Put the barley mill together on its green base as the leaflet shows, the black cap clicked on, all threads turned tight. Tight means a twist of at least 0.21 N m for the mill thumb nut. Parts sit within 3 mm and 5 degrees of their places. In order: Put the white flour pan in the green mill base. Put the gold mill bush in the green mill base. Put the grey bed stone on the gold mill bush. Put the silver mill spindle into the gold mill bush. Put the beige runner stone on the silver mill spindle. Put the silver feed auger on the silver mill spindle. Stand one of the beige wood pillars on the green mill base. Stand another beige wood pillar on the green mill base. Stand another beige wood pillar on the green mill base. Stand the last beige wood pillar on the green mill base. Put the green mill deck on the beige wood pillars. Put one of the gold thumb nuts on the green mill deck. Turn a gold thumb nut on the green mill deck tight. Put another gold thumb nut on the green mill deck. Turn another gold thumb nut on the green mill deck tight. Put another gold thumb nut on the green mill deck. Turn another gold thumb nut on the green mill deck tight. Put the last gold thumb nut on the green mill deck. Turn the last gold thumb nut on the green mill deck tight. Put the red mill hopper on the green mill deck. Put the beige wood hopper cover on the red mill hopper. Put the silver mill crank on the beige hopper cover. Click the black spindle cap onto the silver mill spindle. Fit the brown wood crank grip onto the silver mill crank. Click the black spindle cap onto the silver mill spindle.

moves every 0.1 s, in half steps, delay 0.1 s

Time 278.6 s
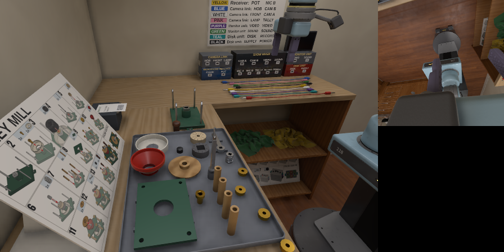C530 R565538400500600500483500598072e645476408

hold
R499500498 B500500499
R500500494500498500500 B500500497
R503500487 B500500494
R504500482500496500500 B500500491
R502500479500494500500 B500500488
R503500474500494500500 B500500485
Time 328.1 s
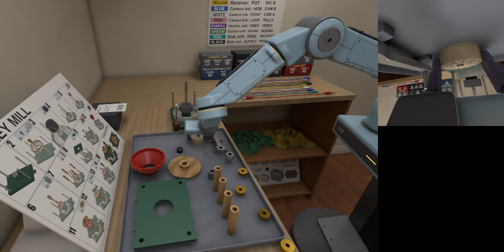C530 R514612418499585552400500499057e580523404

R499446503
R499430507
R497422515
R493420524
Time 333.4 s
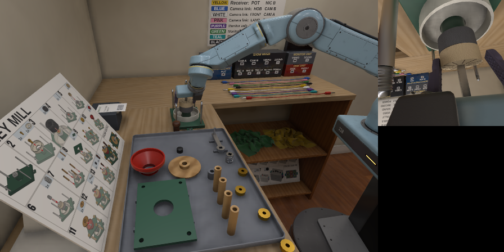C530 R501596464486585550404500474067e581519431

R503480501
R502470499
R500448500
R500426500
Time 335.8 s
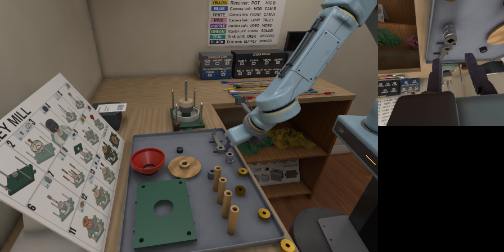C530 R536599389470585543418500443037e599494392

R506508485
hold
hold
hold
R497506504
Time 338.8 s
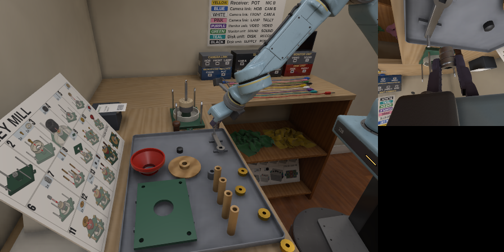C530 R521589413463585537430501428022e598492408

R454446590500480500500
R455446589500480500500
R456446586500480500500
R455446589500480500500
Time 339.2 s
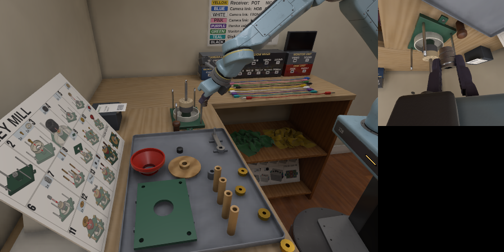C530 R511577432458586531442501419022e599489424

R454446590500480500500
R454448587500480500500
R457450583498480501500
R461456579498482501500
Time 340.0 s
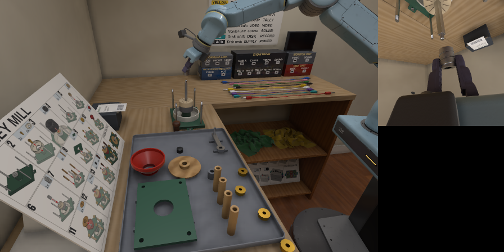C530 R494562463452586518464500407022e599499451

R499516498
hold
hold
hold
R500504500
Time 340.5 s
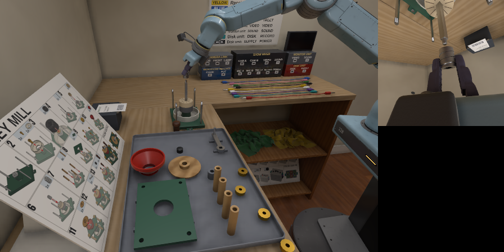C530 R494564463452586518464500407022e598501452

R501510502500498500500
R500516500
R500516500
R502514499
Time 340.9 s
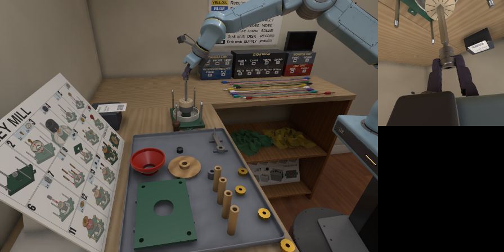C530 R494566464451586518465500406022e597501452

R500512500
R500512500
R500512500
R500508500
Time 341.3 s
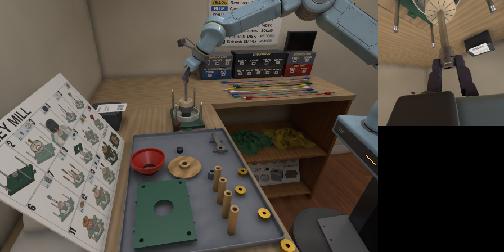C530 R494570463452586518465500406022e597502453

hold
R500500500
hold
R500500500
R500508500
R500520500
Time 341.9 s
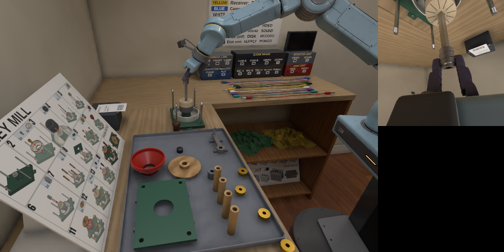C530 R494570464451586518465500406022e597503453

R500538500
R500550500
R502556499
R500554500
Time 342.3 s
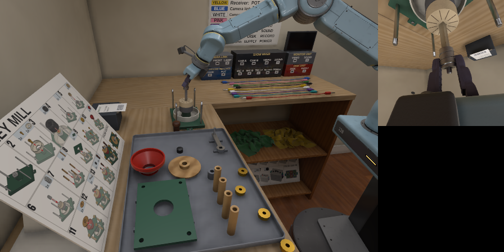C530 R494578464452586518465500406022e595505453

R499544498
R499530498
R502518499
R501512502
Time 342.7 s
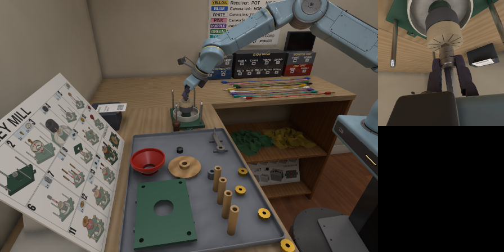C530 R494587463452586518465500406022e593509453

R500506500
hold
hold
R500502500500500500510
hold
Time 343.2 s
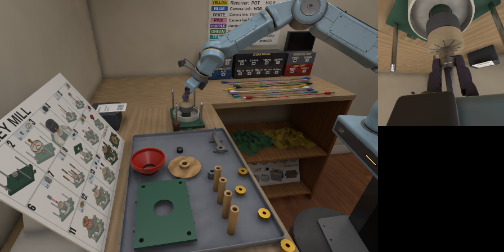C530 R494589463451586518465500406022e592510453

hold
hold
hold
hold
R501494502
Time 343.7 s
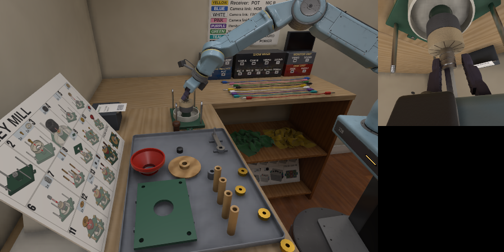C530 R494589463451586518465500406032e592510453

R500488504
R502478503
R501470502
R500446500
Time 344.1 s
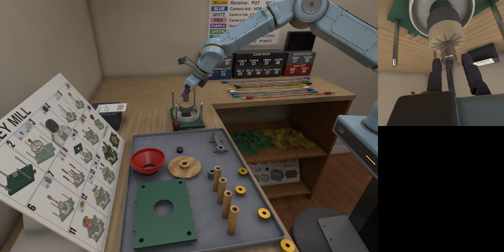C530 R494586464451585518465500406032e593509453

R500422500
R502408495
R501412490500504500496
R503446480501528502500
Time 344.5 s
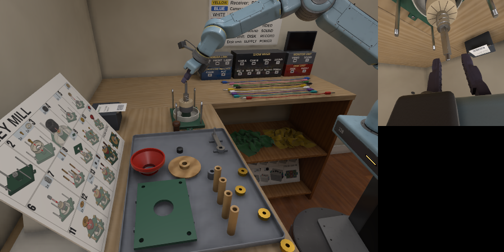C530 R494569463451585518465500406032e597503453

R506482469502554503500
R509506454505570504500
R514514451507578505500e468510401
R515516448507580505500
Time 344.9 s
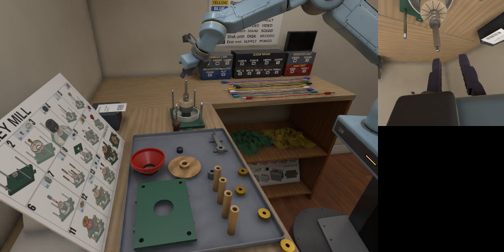C530 R496565458458584534436500423028e595498439

R515516448507578505500
R516516446508578502500
R517518445510578501500
R525518445509574500500
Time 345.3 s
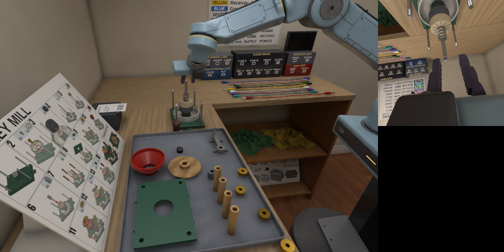C530 R500568445487581558402500478028e587507420

R531516449508570498500
R546516447508570498500
R565520444508574498500
R585518446507574496500
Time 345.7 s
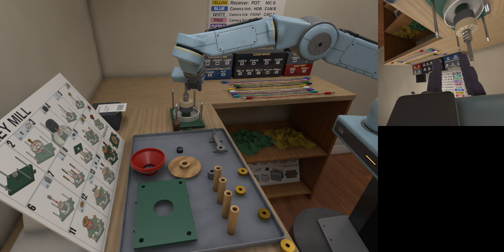C530 R508572434520577560405500531028e579524408

R596516454507568496500
R608514456506566494500
R617512456504564495500
R620516452503568494500
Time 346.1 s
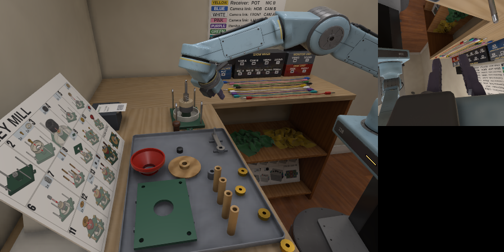C530 R529575423549574546432500573028e582519403

R615516448502572492500
R599516439502576492500
R571516431502576492500e513480495
R534516426501578490500
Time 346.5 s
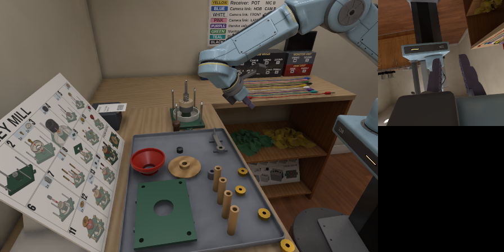C530 R552578411569571515479500598028e588506403

R489518422500580491500
R449516425498578492500
R417518425498576492500
R398518431496570493500
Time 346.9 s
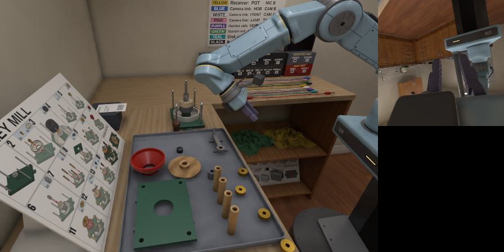C530 R547581395570566474535500594028e586511403

R396516441494562494500
R398514447495558496500
R409514447496556497500
R418514447494558497500e487556514
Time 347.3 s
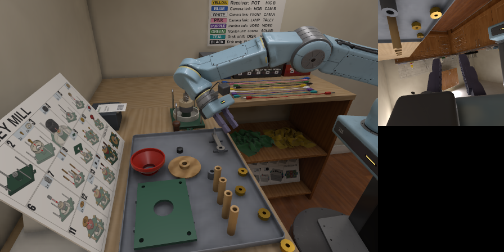C530 R525583382554563444572500569028e577531407

R434514447494560497500e498510501
R456514454495560498500
R473512455496556500500
R485508469496544500500
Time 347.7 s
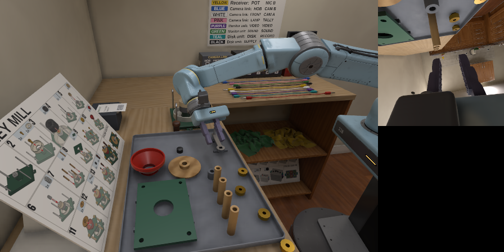C530 R513586371528559424594500534028e577535405

R493508483497530499500
hold
R501502497
R500502500
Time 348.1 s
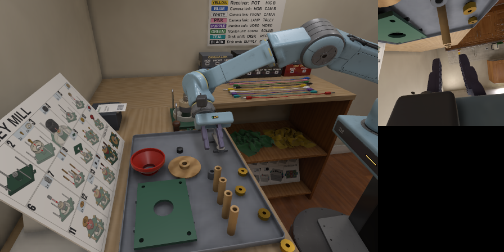C530 R512587367514558419599500517028e580527400

hold
hold
R502510492
R505520481
R506528469
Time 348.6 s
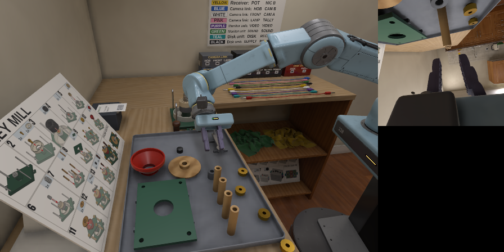C530 R512589366514558420599500517028e580527400

R507532464
R507530464
R508526466
R509520475
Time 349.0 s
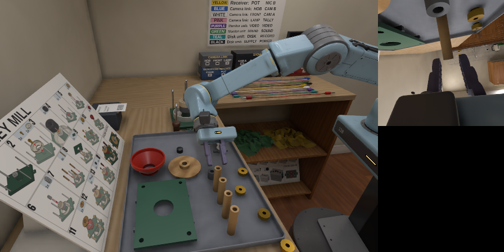C530 R514595358514558420599500517028e580529395

R506514483
hold
R501502497
R500500500500500500487
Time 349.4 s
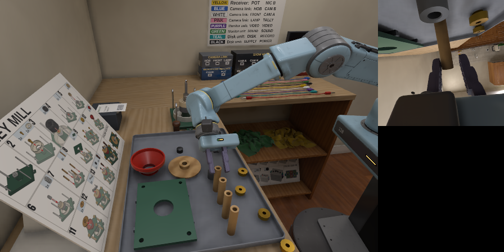C530 R515597355514558420599500517028e580530393

hold
hold
hold
R500500500500500500496
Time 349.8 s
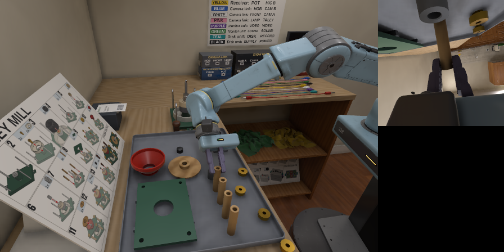C530 R515597355514558420599500517018e580530393

hold
hold
R500488500
R501472502
R498450505
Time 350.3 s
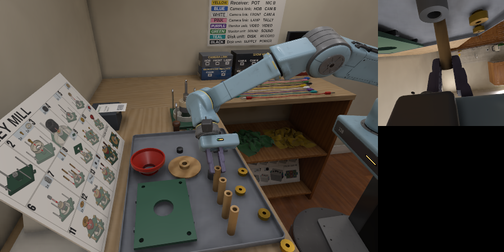C530 R515597355514558419599500517017e580530393

R496438514500502500500
R487444542500512500500
R477464570500524500500
R467474594500532500500
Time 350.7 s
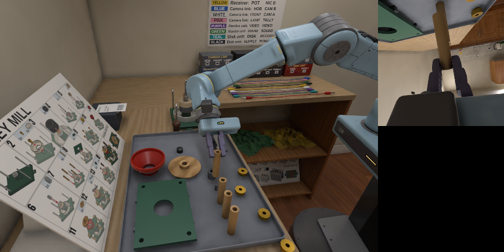C530 R514585360511558419599500513017e582522395

R465474606500536500500
R465476611500536500500
R463476614500536500500
R463474614500536500500
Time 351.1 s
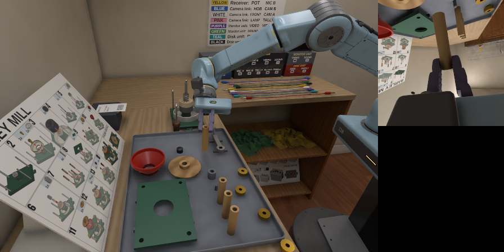C530 R507580382490558419599500487017e583516405

R464474613500536500500e501492538
R464476613500538500500
R464478612500536500500
R464474616501536502500
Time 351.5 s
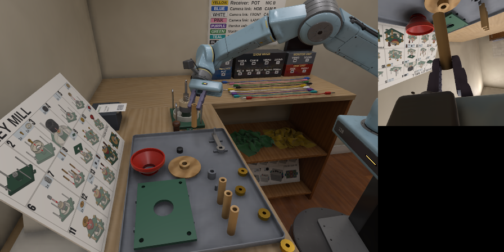C530 R499574406469558425592499461017e583514414

R464476616501538502500
R463476614500538500500
R464476613500536500500
R464474621501536502500e496522546
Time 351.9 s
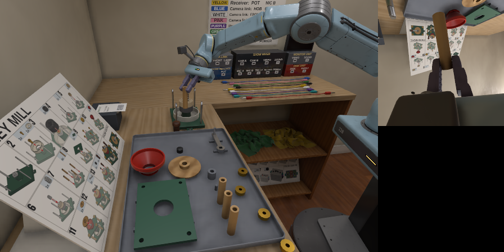C530 R490569431449558436578499438017e583515424

R465474615501536502500
R464478613500536500500
R466476612500536500500
R470480603501538502500
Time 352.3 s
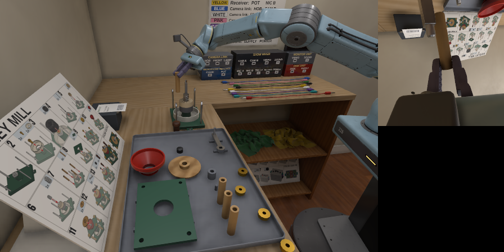C530 R483563457435558452559499419017e582520435

R476488584501536502500
R481508561501522502500
R488532543
R492538523
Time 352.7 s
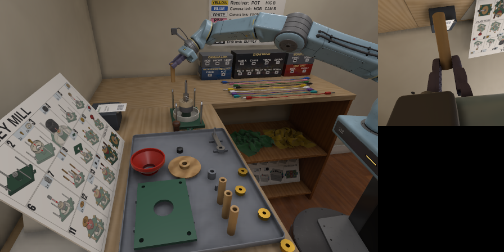C530 R478560474425558468539499408017e582527445

R497530506
R499516498
hold
hold
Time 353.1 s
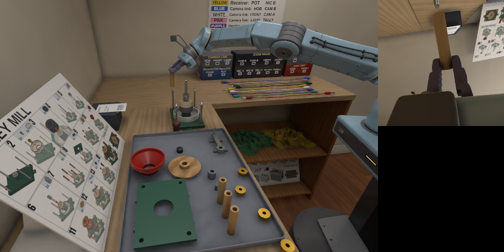C530 R476568479425558469538500408017e581532448

hold
R499504498
R501510497497500499500
R502512499
R501512502
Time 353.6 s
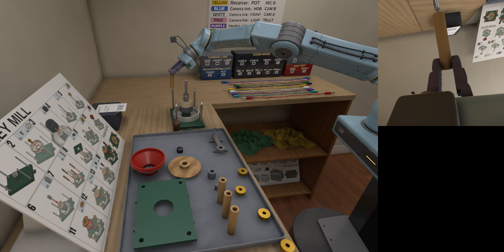C530 R476569478425558469538499408017e581532448

R500510500
R500510500
R500506500
hold
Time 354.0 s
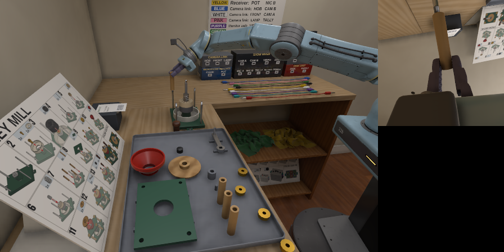C530 R476571479425558468538499408017e581533448

hold
hold
R500512500
R500526500
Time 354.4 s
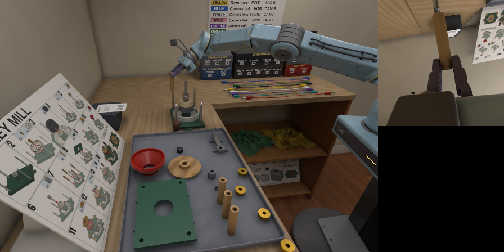C530 R476571479425558468538499408017e581533448

R500546500e493522492
R500560500501500502500
R499570498
R500570500
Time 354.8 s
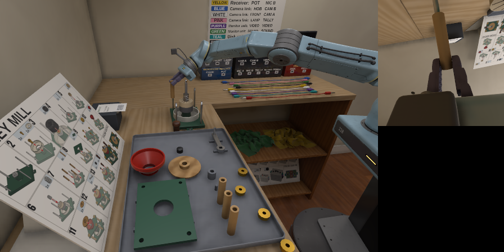C530 R476582479425558469538500408017e580537447

R500554500
R500542500
R500526500
R500518500
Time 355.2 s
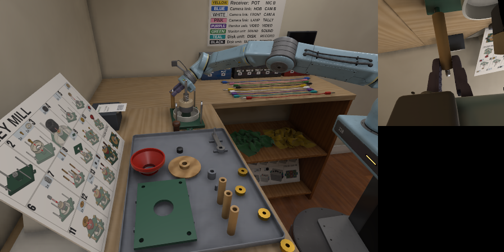C530 R476594478425558469538500408017e579544448

hold
R500502500
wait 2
R500500500502500499510
hold
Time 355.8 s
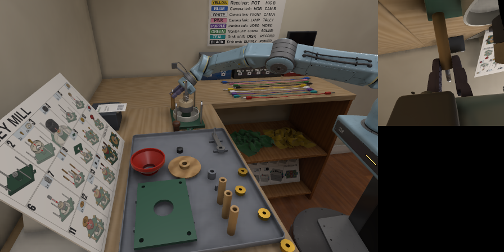C530 R476595478424558469538500408017e579545449

hold
R500500500
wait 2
R499496503
R499490503
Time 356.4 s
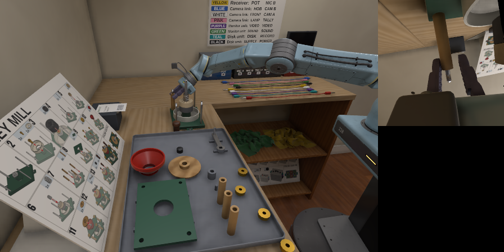C530 R476595479425558469538500408027e579545448

R499480503
R498468501
R500446500
R502426499
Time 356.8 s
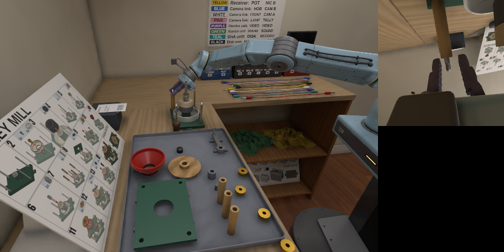C530 R476591479425558469538500408027e579543449

R504412486
R509414470e506432458
R518434442501500497500e503424427
R526462419502500492500
